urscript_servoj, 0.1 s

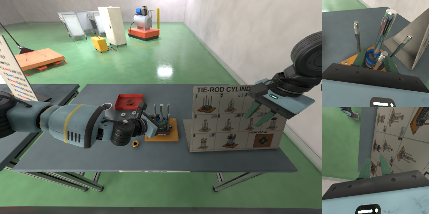R joints 120 65 -75 120 101 -104 121, 417 -310 220, 1 1 -100, 90 43 1, 26. L joints 116 33 -116 120 3 -40 -88, 517 0 90, 62 -63 -47, -71 -70 -1, 48. Torso joints 414. Base. Head 0 45. Camera 191 0 503, 71 0 -71, 0 -100 0
servoj([2.0883, 1.1326, -1.3153, 2.0904, 1.7545, -1.8203, 2.1119]) # right
rq_move(194) # right
servoj([2.0160, 0.5788, -2.0241, 2.0866, 0.0564, -0.6994, -1.5356]) # left
rq_move(143) # left
set_torso([0.414])
set_base([0.000, 0.000, 0.0000])
set_head([0.0045, 0.7861])

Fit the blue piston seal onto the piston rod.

servoj([2.0008, 0.5779, -2.0235, 2.0789, 0.0416, -0.6974, -1.5338]) # left
rq_move(150) # left
set_base([0.000, 0.000, -0.0001])
